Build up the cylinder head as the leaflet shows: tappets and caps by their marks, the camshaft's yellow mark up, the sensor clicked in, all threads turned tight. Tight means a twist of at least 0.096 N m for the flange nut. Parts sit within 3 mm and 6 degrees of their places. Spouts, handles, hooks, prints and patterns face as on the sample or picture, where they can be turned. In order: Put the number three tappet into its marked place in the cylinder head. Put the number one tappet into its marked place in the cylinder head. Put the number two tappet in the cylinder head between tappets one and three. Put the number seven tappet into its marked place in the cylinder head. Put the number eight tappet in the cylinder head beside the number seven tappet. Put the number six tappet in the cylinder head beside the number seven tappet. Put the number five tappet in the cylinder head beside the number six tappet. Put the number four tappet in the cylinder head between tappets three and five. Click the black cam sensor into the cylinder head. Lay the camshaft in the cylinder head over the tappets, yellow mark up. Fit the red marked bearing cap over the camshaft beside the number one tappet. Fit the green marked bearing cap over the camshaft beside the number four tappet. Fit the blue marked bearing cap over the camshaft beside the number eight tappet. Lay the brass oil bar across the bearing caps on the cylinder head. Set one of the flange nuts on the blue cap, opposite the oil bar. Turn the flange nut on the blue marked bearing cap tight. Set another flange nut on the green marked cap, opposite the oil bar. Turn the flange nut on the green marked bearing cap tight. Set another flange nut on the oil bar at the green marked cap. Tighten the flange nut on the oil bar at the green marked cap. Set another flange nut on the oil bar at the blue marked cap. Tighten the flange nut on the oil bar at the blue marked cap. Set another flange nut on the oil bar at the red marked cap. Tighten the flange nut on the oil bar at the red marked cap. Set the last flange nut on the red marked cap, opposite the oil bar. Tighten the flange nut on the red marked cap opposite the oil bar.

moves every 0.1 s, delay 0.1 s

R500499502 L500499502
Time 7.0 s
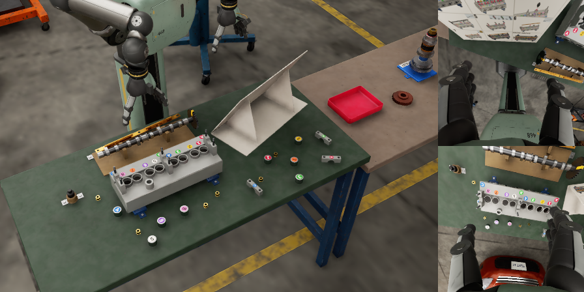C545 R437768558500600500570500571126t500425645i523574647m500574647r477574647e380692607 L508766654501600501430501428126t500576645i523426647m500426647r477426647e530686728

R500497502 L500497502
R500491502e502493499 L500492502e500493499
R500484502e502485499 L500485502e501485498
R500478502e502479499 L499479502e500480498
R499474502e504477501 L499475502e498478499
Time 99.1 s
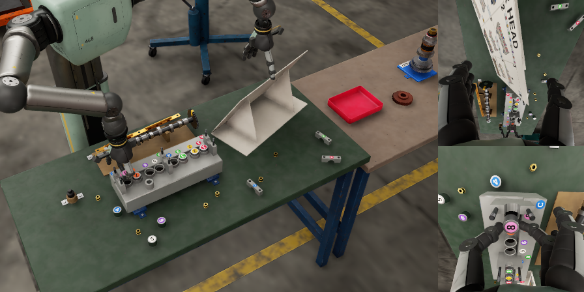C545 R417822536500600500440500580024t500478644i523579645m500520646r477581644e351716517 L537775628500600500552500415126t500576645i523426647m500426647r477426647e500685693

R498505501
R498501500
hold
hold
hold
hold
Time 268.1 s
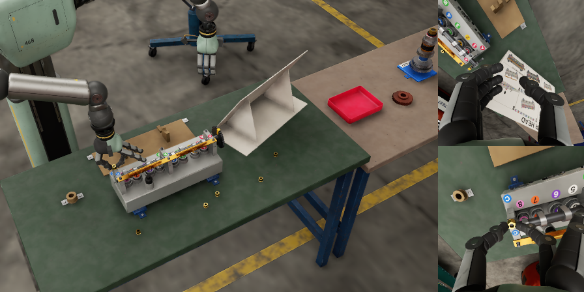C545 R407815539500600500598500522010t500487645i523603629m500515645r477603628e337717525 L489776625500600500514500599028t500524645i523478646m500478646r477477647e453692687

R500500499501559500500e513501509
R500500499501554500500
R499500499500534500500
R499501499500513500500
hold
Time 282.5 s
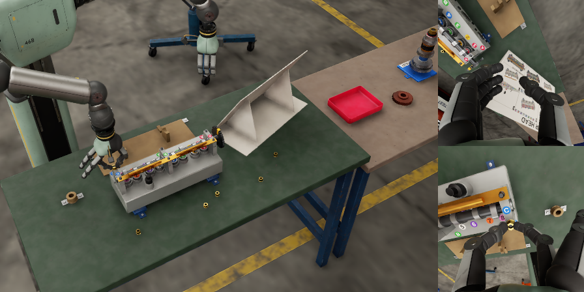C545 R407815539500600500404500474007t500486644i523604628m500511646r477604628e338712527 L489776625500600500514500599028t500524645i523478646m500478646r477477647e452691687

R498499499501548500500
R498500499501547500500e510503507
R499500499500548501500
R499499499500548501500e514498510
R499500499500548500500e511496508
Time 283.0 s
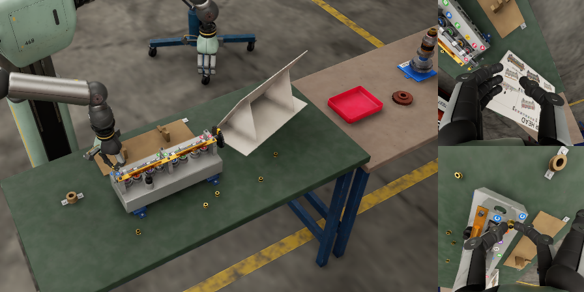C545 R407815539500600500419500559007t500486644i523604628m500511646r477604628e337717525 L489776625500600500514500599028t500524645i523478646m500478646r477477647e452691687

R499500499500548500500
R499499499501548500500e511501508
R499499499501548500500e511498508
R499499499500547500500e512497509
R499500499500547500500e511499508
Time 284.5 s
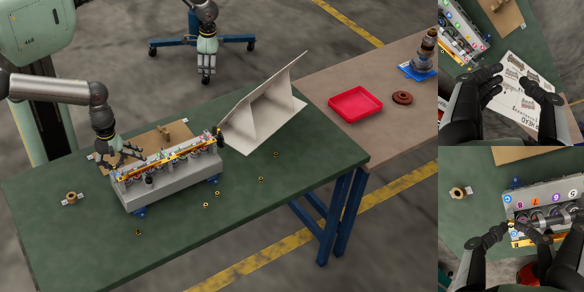C545 R407815539500600500593500536007t500487644i523604628m500512646r477604628e337717525 L489776625500600500514500599028t500524645i523478646m500478646r477477647e452691687

hold
R499500499
R499500499500499499500t500520490m500471484
R499499499500495499500t500507497m500489496
R499499499500491500500t500499500m500500501
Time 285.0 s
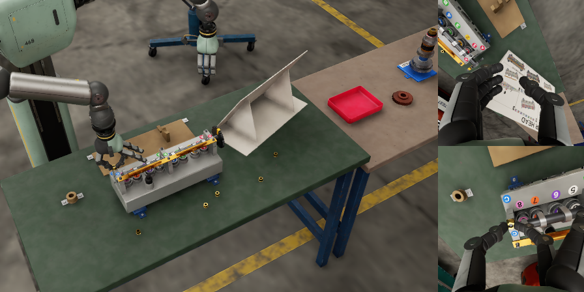C545 R407815539500600500594500533008t500487644i523604628m500512646r477604628e337717526 L489776625500600500514500599028t500524645i523478646m500478646r477477647e452692687

R499499499500491500500m500501500
R499499500500492500500t500499500
R499498500m500500499
R499496500t500497500m500502499
R498491500t500496499m500503499
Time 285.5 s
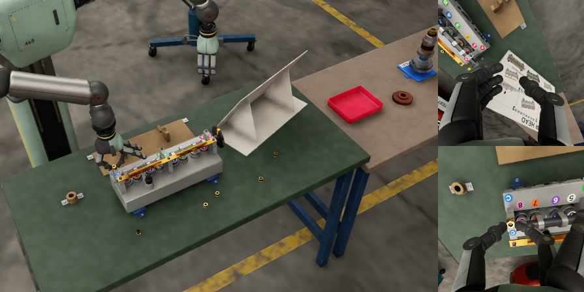C545 R408815538499600500589500545012t500484645i523604628m500514647r477604628e338715526 L489776625500600500514500599028t500524645i523478646m500478646r477477647e452692687

R498488501t500497500
R498492501m500503500r500499501
Rt500499501i500499501m500502501
Rt500499501
hold
R498499500t500499500
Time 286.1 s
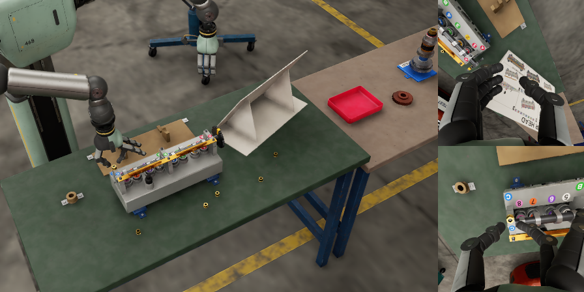C545 R408810539500600500589500545020t500481645i523603629m500518647r477603629e337713526 L489776625500600500514500599028t500524645i523478646m500478646r477477647e452692687

R498489500
R498479500e508481509
R497475499e508474511
R497477499e508479511
R498487500e510490510
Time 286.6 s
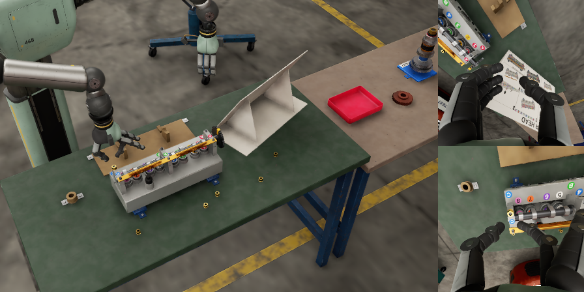C545 R408802538500600500589500545021t500480645i523603629m500518647r477603629e336706526 L489776625500600500514500599028t500524645i523478646m500478646r477477647e453691687

R499496500
hold
hold
R498500500500500499500
B504503500
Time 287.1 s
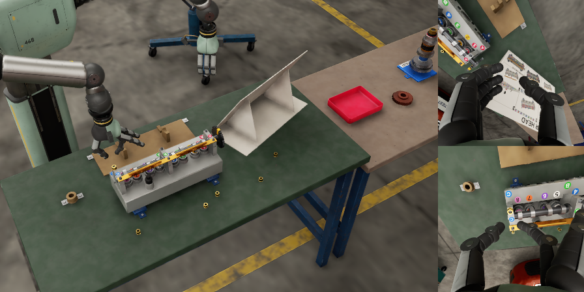C545 R408799539500600500589500545021t500480645i523603629m500518647r477603629e336704527 L489776625500600500514500599028t500524645i523478646m500478646r477477647e453691687

B512509500
B520515500
B528521501
R502503499 B535526501
B540530500
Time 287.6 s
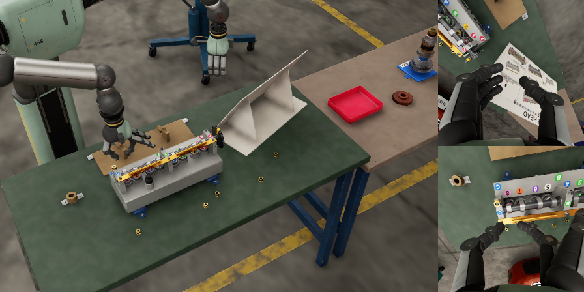C545 R420800536500600500589499545021t500480645i523603629m500518647r477603629e346704526 L501776622500600500514500599028t500524645i523478646m500478646r477477647e462691685

B544533500
B547535500
B548535500
B548536500
B547535500
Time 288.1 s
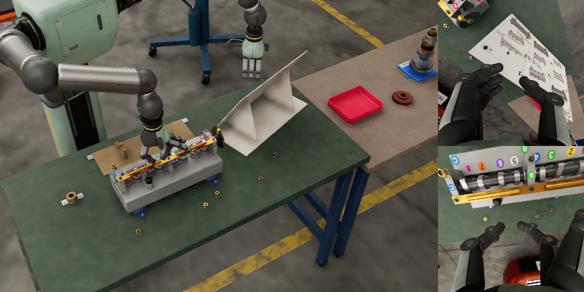C545 R451799531500600500589500545021t500480645i523603629m500518647r477603629e375703521 L532776618500600500514500599028t500524645i523478646m500478646r477477647e492691683

B545533500
B540529501
B534525500
B528520500
B520515500
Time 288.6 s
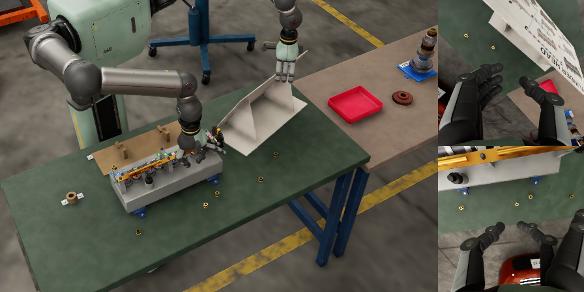C545 R479799528500600500589500545021t500480645i523603629m500518647r477603629e403703516 L560776614500600500514500599028t500524645i523478646m500478646r477477647e520691680

B512509501
hold
hold
hold
hold
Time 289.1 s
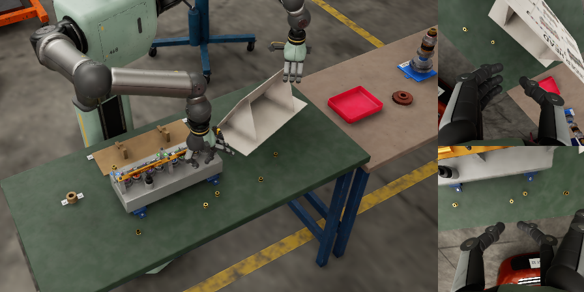C545 R484799527500600500589500545021t500480645i523603629m500518647r477603629e412703516 L565776614500600500514500599028t500524645i523478646m500478646r477477647e528692678

hold
hold
hold
hold
hold
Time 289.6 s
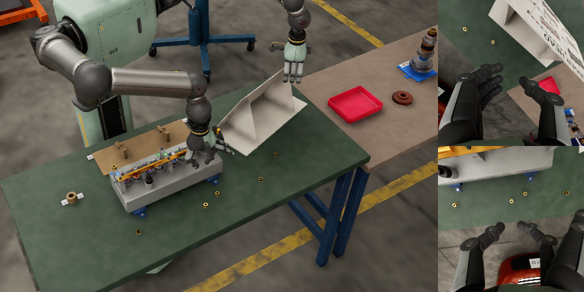C545 R484800527500600500589500545021t500480645i523603629m500518647r477603629e412703516 L565776614500600500514500599028t500524645i523478646m500478646r477477647e528692678

hold
R499495501t500498500m500502500
R501493503m500503500
R504504506t500498500
R507521509500501500500
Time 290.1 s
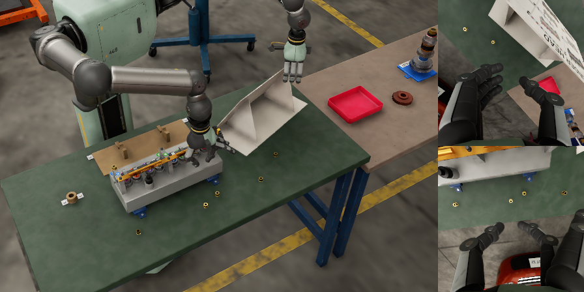C545 R485798528500600500589500545024t500478645i523603629m500520647r477603629e413702517 L565776614500600500514500599028t500524645i523478646m500478646r477477647e528692678

R510540511500504499500
R513551513501507498500
R513557514501509498500
R513558514501510497500e522541516
R512556513501509497500e520539519
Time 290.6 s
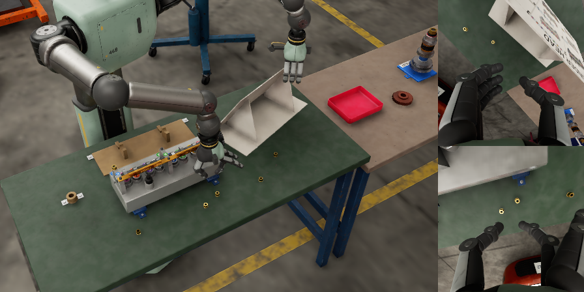C545 R492823535502600501594498535026t500478645i523603629m500521647r477603629e421718520 L565776614500600500514500599028t500524645i523478646m500478646r477477647e528692678

R510550510501507497500
R505538507500504498500
R501524503
R499511501500501499500
R498505500
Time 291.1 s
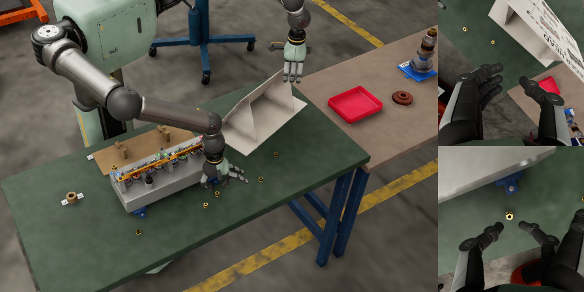C545 R497844538505600501596495527026t500478645i523603629m500521647r477603629e428734527 L565776614500600500514500599028t500524645i523478646m500478646r477477647e528692678

hold
hold
hold
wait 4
R498498501
hold
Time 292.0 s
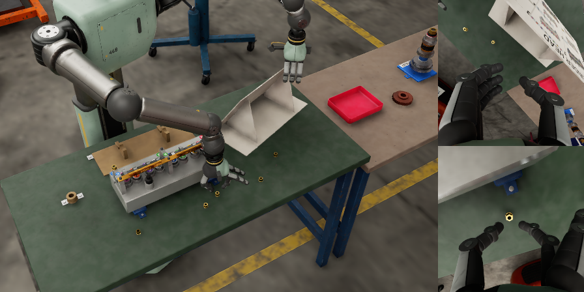C545 R497845538505600501596494526026t500478645i523603629m500521647r477603629e428735527 L565776614500600500514500599028t500524645i523478646m500478646r477477647e528692678

hold
hold
R497507501500498500500t500502499m500497499
R497514502500497500500t500509497i500498502m500486495r500497503
R497517502t500502499i500499500m500496499r500500501
R498516501t500509497i500498502m500487495r500496503
